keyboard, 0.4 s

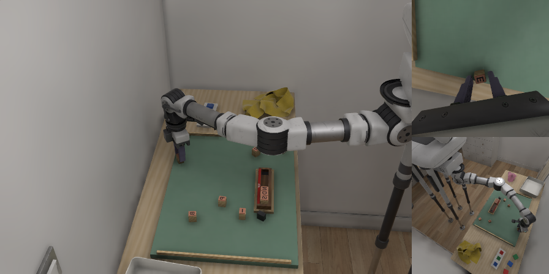R -129 1079 1262, 2 100 -1, 38 -1 -93, 35. Base. Camera 1980, -2 62 78, 100 4 0

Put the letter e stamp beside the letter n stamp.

> f5
